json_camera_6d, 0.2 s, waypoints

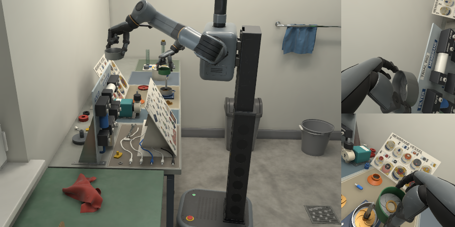R -46 -301 2542, -11 97 21, -98 -7 -19, 56, tips 16 -5 124, 27 90 126, 6 45 63, -14 43 57. L -247 -281 1671, -29 96 7, 85 29 -44, 51, tips 17 -2 124, 28 -95 125, 6 -45 63, -14 -43 56. Base. Camera 949, 1 -91 -41
{"right": {"position": [-0.046, -0.301, 2.542], "rotation": [0.173, 0.230, -0.958, -0.979, -0.067, -0.192], "gripper": 0.056, "thumb": [0.016, -0.005, 0.124], "index": [0.027, 0.090, 0.126], "middle": [0.006, 0.045, 0.063], "ring": [-0.014, 0.043, 0.057]}, "left": {"position": [-0.247, -0.281, 1.671], "rotation": [0.438, 0.063, 0.897, 0.852, 0.288, -0.436], "gripper": 0.051, "thumb": [0.017, -0.002, 0.124], "index": [0.028, -0.095, 0.125], "middle": [0.006, -0.045, 0.063], "ring": [-0.014, -0.043, 0.056]}, "base": [0.000, 0.000, 0.000]}

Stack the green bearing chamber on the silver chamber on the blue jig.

{"right": {"position": [-0.039, -0.291, 2.521], "rotation": [0.171, 0.230, -0.958, -0.979, -0.066, -0.191], "gripper": 0.041, "thumb": [0.018, 0.013, 0.127], "index": [0.026, 0.069, 0.125], "middle": [0.006, 0.045, 0.063], "ring": [-0.013, 0.043, 0.057]}, "left": {"position": [-0.246, -0.281, 1.672], "rotation": [0.434, 0.066, 0.899, 0.854, 0.286, -0.433], "gripper": 0.035, "thumb": [0.019, -0.025, 0.123], "index": [0.026, -0.073, 0.125], "middle": [0.006, -0.045, 0.063], "ring": [-0.013, -0.043, 0.056]}, "base": [0.000, 0.000, 0.001]}
